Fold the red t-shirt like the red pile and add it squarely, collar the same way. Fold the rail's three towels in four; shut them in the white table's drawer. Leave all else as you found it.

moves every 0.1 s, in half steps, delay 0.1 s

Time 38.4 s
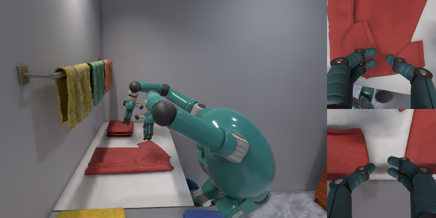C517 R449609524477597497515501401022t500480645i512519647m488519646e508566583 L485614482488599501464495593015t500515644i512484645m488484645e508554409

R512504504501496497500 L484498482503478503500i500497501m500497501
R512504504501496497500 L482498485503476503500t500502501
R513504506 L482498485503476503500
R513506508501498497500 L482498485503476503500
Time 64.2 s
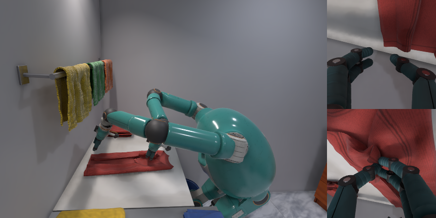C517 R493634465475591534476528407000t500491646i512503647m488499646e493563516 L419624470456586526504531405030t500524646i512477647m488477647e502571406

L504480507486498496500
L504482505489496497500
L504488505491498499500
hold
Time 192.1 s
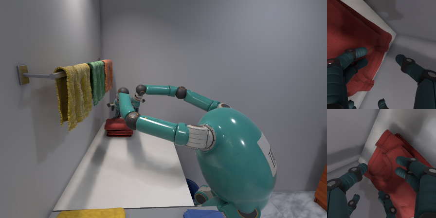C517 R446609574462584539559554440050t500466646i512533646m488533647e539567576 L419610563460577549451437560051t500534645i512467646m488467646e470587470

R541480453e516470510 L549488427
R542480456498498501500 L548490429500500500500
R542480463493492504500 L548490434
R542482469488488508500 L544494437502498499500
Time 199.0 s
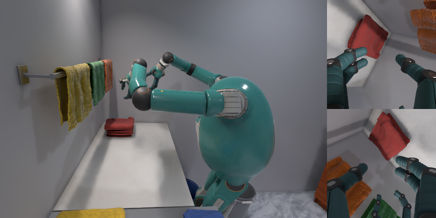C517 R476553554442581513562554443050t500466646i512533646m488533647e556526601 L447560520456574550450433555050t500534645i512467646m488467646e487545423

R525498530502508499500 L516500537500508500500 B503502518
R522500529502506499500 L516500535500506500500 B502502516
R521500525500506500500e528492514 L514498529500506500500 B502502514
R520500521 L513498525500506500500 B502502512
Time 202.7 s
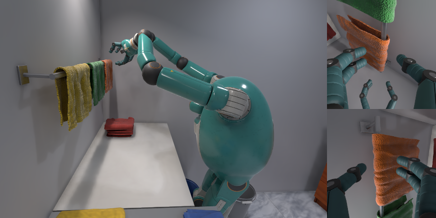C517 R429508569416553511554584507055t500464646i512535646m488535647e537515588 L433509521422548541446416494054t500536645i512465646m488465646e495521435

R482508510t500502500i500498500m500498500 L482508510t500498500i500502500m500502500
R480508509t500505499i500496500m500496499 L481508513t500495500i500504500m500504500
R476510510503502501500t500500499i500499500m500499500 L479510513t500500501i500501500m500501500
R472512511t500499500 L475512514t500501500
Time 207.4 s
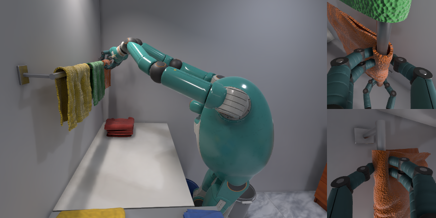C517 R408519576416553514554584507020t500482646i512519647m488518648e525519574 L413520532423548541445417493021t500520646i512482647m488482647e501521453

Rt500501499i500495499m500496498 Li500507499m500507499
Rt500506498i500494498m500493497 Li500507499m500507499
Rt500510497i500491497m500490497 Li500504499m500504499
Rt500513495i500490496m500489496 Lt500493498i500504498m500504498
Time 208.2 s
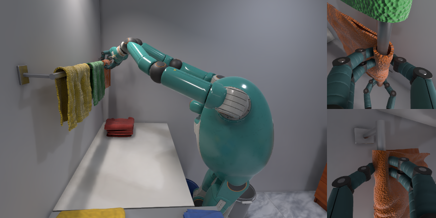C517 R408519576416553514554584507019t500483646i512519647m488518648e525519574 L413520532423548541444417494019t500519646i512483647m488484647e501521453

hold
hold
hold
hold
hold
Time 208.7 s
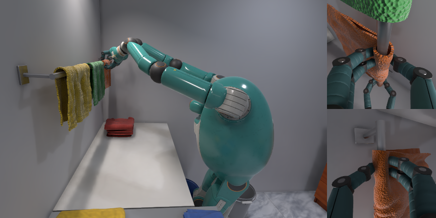C517 R408519576416553514554584507019t500483646i512519647m488518648e525519574 L413520532423548541445417494019t500519646i512483647m488484647e501521453

hold
hold
hold
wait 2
R500498500 L500498500
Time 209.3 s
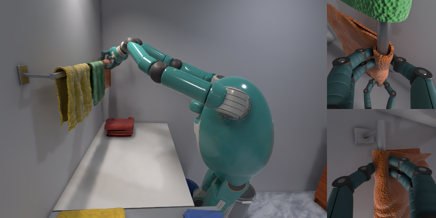C517 R408519576416553514554584507019t500483646i512519647m488518648e525519574 L413520532423548541445417494019t500519646i512483647m488484647e501521453

R503498501 L503496501
R504496501 L504494501
R507494502 L507494502
R509492501 L509494501
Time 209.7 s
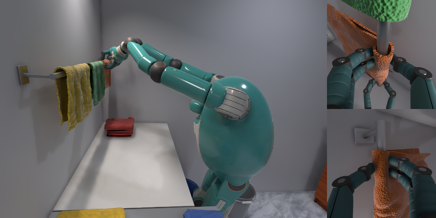C517 R408518576416553514554584507019t500483646i512519647m488518648e525519574 L413520532423549541444417494018t500519646i512483647m488484647e501521453

R509492501 L509494501
R506496500m500488496 L504496499
R501500497 L499500498
R499502498i500496499 L499502498i500510497m500504499
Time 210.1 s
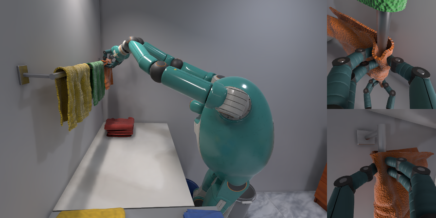C517 R411517576416552515554584507009t500489644i512512645m488517647e526519576 L416518532423548542445417493009t500512643i512483647m488489646e501521453

R499500498 L499500498
R499500498 L501500497t500496499
R501498497 L501498497
R504498499 L501498497i500509497m500503499
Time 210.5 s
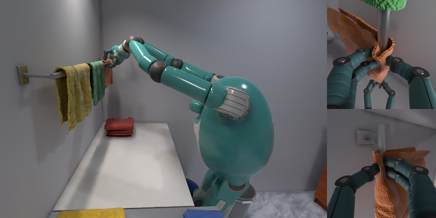C517 R411516576416553515554584507004t500491643i512511645m488513646e527519576 L417518532423548542445417493007t500511643i512485647m488491645e500521452

R504498499 L502498499t500496499m500504499
R502498499 L502496499i500509497
R504496501e505492503 L504496501
R504496501e506490504 L504496501t500495498i500509497
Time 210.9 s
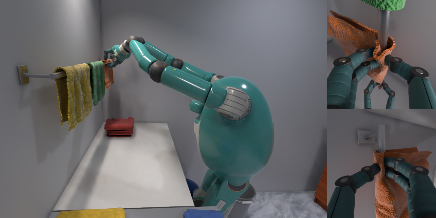C517 R412516576416553514554584507003t500491643i512511645m488511646e527519577 L417517532423548541444417493006t500511644i512485647m488491646e500521452

R506496500 L504496501m500504498
R504502501m500495499 L504502499i500506498m500505498
R504496501 L504496501
R504494501 L504496501
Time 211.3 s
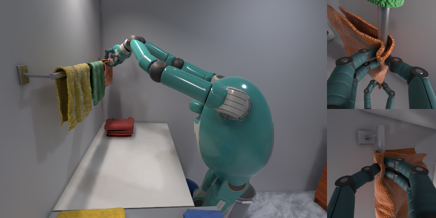C517 R413515576416553514554584507003t500491643i512511645m488510646e529517579 L418516532423548541445417493003t500511644i512490645m488491646e500520451

R506496500t500504499i500497499 L507496502
R506496500 L506496500
R505496503 L504496501
R505496503i500496499m500495498 L504496501
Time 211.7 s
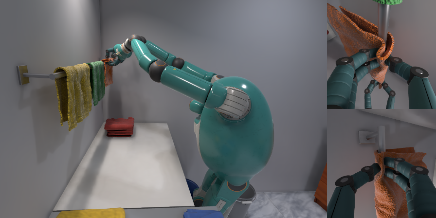C517 R415514576416553514554584507003t500491644i512511645m488510646e529517579 L419516533423548542445417494003t500511644i512490645m488491646e500520451

R506496500 L504496501
R506496500t500505498 L504496501
R504496501 L504496501
L504498501
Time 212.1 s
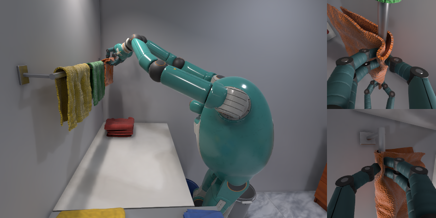C517 R416513577416552514554584507002t500491644i512510645m488510646e530517580 L420515533423548541445417493003t500511644i512490645m488491646e500520451

hold
hold
hold
hold
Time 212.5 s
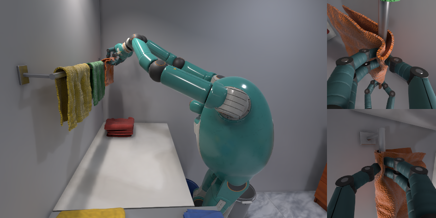C517 R416513577416553514554584507002t500491644i512510645m488510646e530517580 L421515533423548541445417493003t500511644i512490645m488491646e500520451

hold
hold
hold
hold
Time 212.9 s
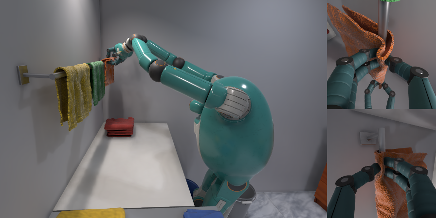C517 R416513577416553514554584507002t500491644i512510645m488510646e530517580 L421515533423548541445417493003t500511644i512490645m488491646e500520451

hold
hold
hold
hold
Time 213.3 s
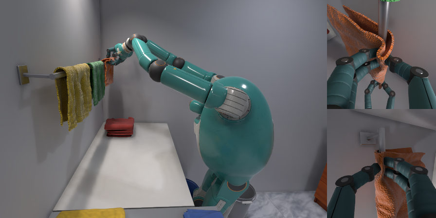C517 R416513577416553514554584507002t500491644i512510645m488510646e530517580 L421515533423548541445417493003t500511644i512490645m488491646e500520451

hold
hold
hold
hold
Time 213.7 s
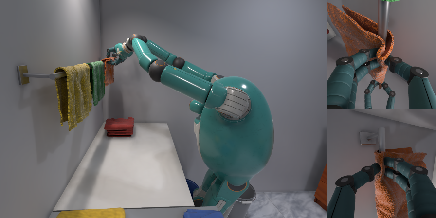C517 R416513577416553514554584507002t500491644i512510645m488510646e530517580 L421515533423548541445417494003t500511644i512490645m488491646e500520451

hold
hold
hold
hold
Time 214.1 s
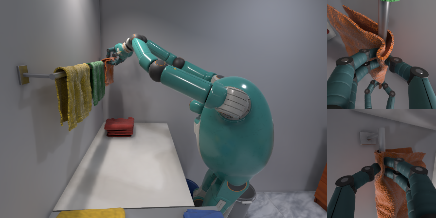C517 R416513577416553514554584507002t500491644i512510645m488510646e530517580 L421515533423548541445417494003t500511644i512490645m488491646e500520451

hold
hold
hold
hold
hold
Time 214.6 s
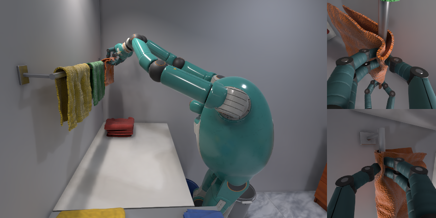C517 R416513577416553514554584507002t500491644i512510645m488510646e530517580 L421515533423548541445417494003t500511644i512490645m488491646e500520451

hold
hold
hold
R502498499 L502496499
R513486500501500502500t500510495i500492497m500490496 L513484500501500502500t500490496i500509497m500509497
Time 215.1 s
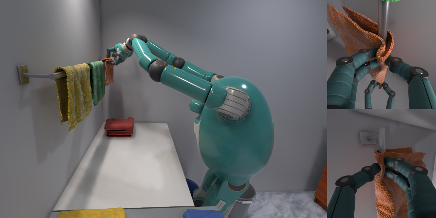C517 R416513577416553514554584507002t500491644i512510645m488510646e530517580 L421515533423548541445417494003t500511644i512490645m488491646e500520451

R522472501499500504500t500517491i500486494m500484493 L523470501501500504500t500483491i500515494m500515493
R528464503500500506500t500518490i500486494m500484492 L530464503501500504500t500482490i500515493m500516492
R530466501500498506500i500486494m500484492 L530466503501500504500t500481490i500515493
R530468501499500504500 L530466501499502504500m500515493
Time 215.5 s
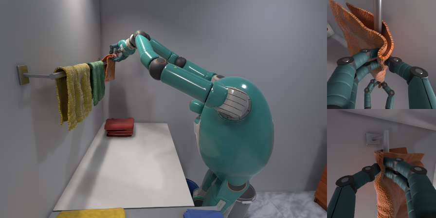C517 R421507577414549514551586507000t500492643i512509645m488509646e533515583 L426508533422546542447416493001t500510643i512492645m488492645e500518449

R530468501499500503500t500518491 L531466498
R532466500499500503500 L534466499501500502500
R536466501499500503500 L536466501501500502500
R540468499 L537466498
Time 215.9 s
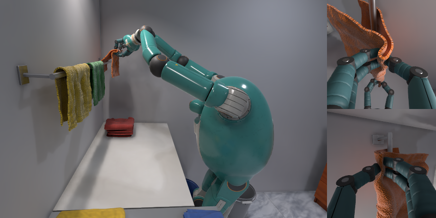C517 R428500577413548514549587506000t500492643i512509645m488509646e538513587 L433501533421544542449415493001t500510643i512492645m488492645e501514448

R544466498 L541464497
R549464494497500499500 L545462496498502501500
R555462494 L548460493497504499500
R560464491496500499500 L549462490497506499500
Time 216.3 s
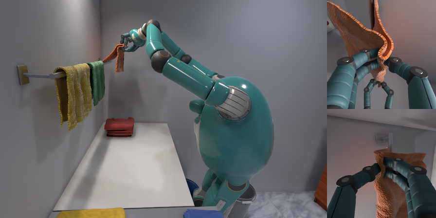C517 R438492576413548513548587505000t500492643i512509645m488509646e543510591 L442493532421544543449414495001t500510643i512492645m488492645e502510447

R561468488495500497500 L548466486497506497500
R559476487492500496500 L543474484497506497500e501490491
R556486486492500496500 L537486484497506497500
R553506482492500494500 L530506484494506496500
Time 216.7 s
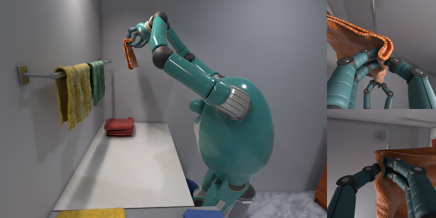C517 R452486574414549511550587501000t500492643i512509645m488509646e549508594 L453486529424547546447415499001t500510643i512492645m488492645e503505445

R554522480491502490500e532500519 L527520480492506494500
R556542477487504487500e535504522 L522540478489506493500
R558554472485506486500 L520556477485506492500
R555572469484510484500 L511572477482506491500
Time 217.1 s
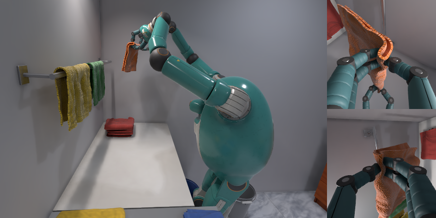C517 R464492569418556509555583493000t500493643i512509645m488509646e556508599 L459492525428553546444418507000t500509643i512492645m488492645e501507440

R551572468482512485500 L506572479482508491500
R542574467482514485500 L497574478482512491500
R534572463485518486500 L491572478480514492500
R527570460485522486500 L485572480481514494500
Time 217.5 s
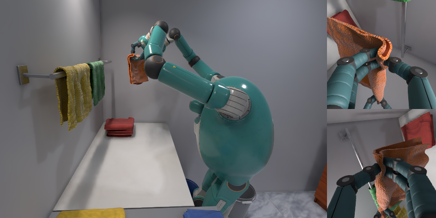C517 R475509562425566509562575477000t500493643i512509645m488509646e561511603 L459509520435563543440423522000t500509643i512491646m488492645e496515435

R522570459485522488500 L479572482483516493500
R518572460487524487500 L478572484484518495500
R518572458487526487500 L480570485484518495500
R518570458488528489500e469500483 L478570484484520497500
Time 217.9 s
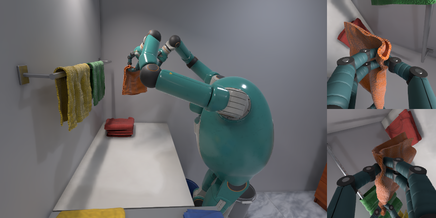C517 R480525553434573515563565459000t500493643i512509645m488509646e557513601 L455525516443571542441430539000t500509643i512491646m488492645e493523430

R516570459489528491500m500483493e467504482 L479572488484522497500
R513570458489528491500 L480572490484522497500
R510570461489526491500m500483492 L480570492487520498500
R509568463489526493500i500486494 L481568494487520498500
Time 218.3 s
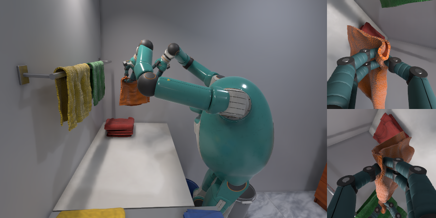C517 R483541544443579521557557441000t500493643i512508645m488509646e549514597 L451541514452577541447437557000t500509643i512491646m488492645e491531425

R509564463490526495500 L484564497487522498500
R508560466490524495500e468500475 L485560499489522499500
R506560468490524495500t500517491e472496471 L485558499489520499500
R504556469492524496500e468508473 L487558498489518499500
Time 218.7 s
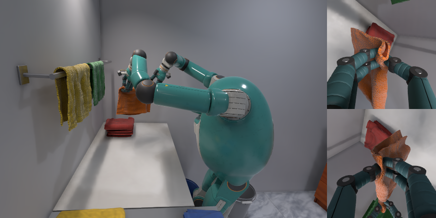C517 R485555536451583525546550427000t500493643i512508645m488509646e540517592 L448556513460582541457443570000t500509643i512491646m488492645e490538423

R503552470492522496500e468514473 L488550502492520501500
R501554472492520496500i500486493e472510473 L488556502492518501500
R500550475492520496500e477502474 L488550502492518501500
R498544475493518498500e477506474 L488546502492516501500
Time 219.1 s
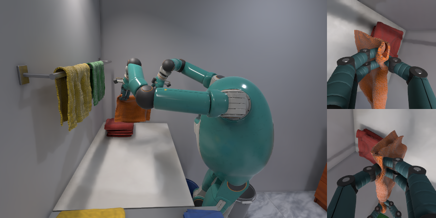C517 R486567530458586528535544417000t500493643i512508645m488509646e533519585 L445567513465584541467448579000t500509643i512491646m488492645e490543423

R499546477495518497500e473518477 L489546504494516500500
R497544478495518497500e475522477 L491544503494516500500
R498542480495516497500 L491542503494516502500
R498538480496516499500 L491538503494514502500
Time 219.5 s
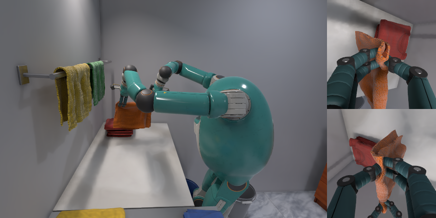C517 R485577525464588530523540411000t500494643i512508645m488509646e528522579 L443577513470587540478453585000t500509643i512491646m488492645e490547425

R498542480496516499500 L492542503494514500500
R494538481496514499500 L491538503496514501500
R494534483496512499500 L493534504496512501500t500483491
R499522490497508499500 L497522503498508501500
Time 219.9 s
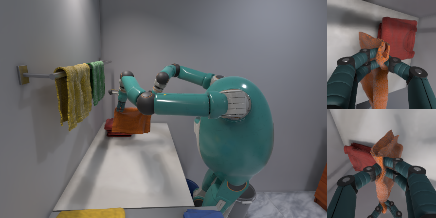C517 R484586521468590531513537408000t500494643i512508645m488509646e523527575 L441586514474588540487456589000t500508643i512491646m488492645e491551426

hold
hold
hold
hold
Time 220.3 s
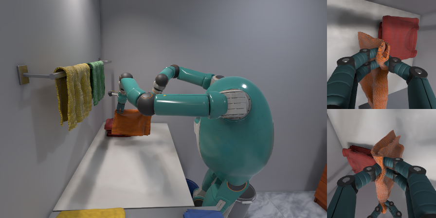C517 R485588520469590531511536407000t500494643i512508645m488509646e522529573 L441588515475588540490456589000t500508643i512491646m488492645e491552427

hold
hold
hold
hold
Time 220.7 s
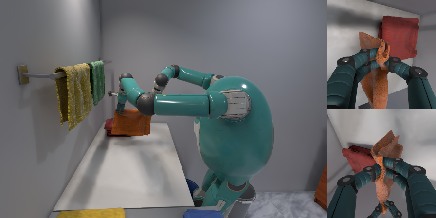C517 R484588520469590531512536407000t500494643i512508645m488509646e522529573 L441588515475588540489456589000t500508643i512491646m488492645e491552427

hold
hold
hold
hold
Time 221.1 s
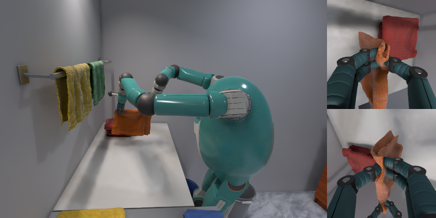C517 R484588520469590531512536407000t500494643i512508645m488509646e522529573 L441588514475588540489456589000t500508643i512491646m488492645e491552427

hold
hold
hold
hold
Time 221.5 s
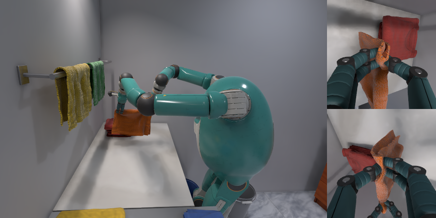C517 R484588520469590531512536407000t500494643i512508645m488509646e522529573 L441588514475588540489456589000t500508643i512491646m488492645e491552427

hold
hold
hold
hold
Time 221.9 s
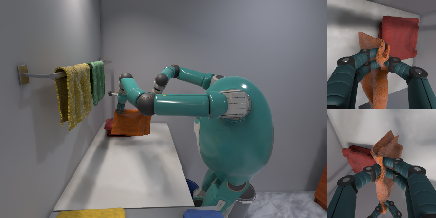C517 R484588520469590531512536407000t500494643i512508645m488509646e522529573 L441588514475588540489456589000t500508643i512491646m488492645e491552427

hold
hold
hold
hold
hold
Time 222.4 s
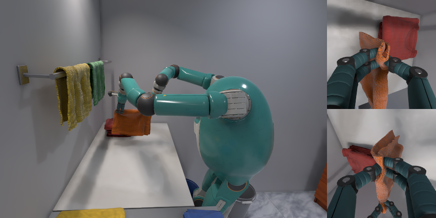C517 R484588520469590531512536407000t500494643i512508645m488509646e522529573 L441588514475588540489456589000t500508643i512491646m488492645e491552427

R499512498 L499512496
R500524494 L500524494
R501530491 L499530492
R503528489 L499528490
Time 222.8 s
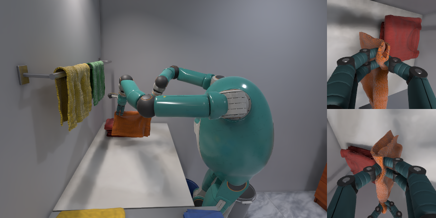C517 R484591519469590531512536407000t500494643i512508645m488509646e522531573 L441591514475588540489456589000t500508643i512491646m488492645e491553426

R503528489 L500530487
R504530486 L501530485499500498500
R504530482 L503528482e501526483
R503528478502502499500 L503530478e503528476
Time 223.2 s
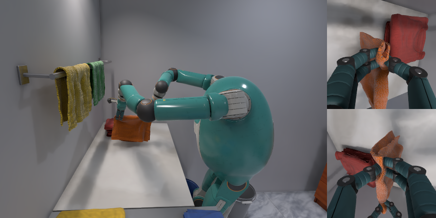C517 R485598516469590531512536407000t500494643i512508645m488509646e520535570 L441598511475588540489457589000t500509643i512491646m488492645e492557423

R503530472 L503530470502500499500
R503528465503500501500 L501526466
R506532460 L504532461503502501500
R505532458501500502500 L505534458
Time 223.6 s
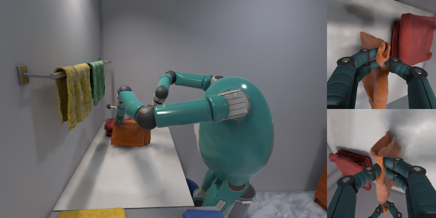C517 R486604509470589533511538408000t500494643i512508645m488509646e516539564 L441604504475588541489456589000t500509643i512491646m488492645e492562417

R505532458501500502500 L503534459502500499500
R506534460e487516456 L503536459
R505536458503500501500 L505536458502500499500
R505538456 L505536456
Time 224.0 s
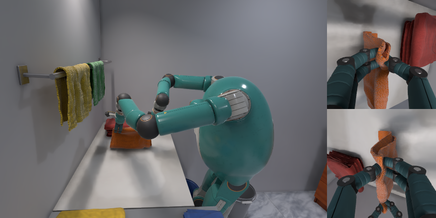C517 R487612500469589534511539408000t500494643i512508645m488509646e513544554 L442612495475587542489454588000t500509643i512491646m488492645e494568407

R506538456 L505538456502500499500
R505536458 L505536458
R505536458500498500500 L505536456502502499500
R505534458 L505536458
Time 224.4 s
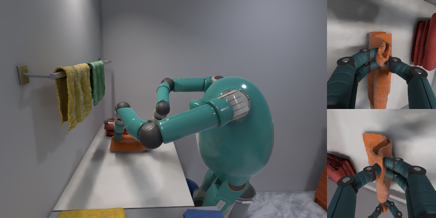C517 R488620491469588535511540409000t500494643i512508645m488509646e512550544 L444620485476587543490453588000t500509643i512491646m488492645e498572398

R505534458503500501500 L506536460502500499500
R506534460 L504532461
R505532463 L503532463502500499500
R503528465501500502500 L503530465
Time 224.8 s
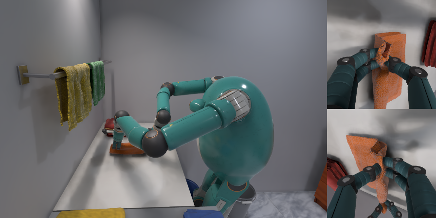C517 R489628482469588536511541409000t500494643i512508645m488509646e512555533 L445628476476586545490452587000t500509643i512491646m488492645e502576390

R506526466 L503526465502500499500
R506522466502500499500 L503522465
R504518467 L504520469
R503516470 L503516472
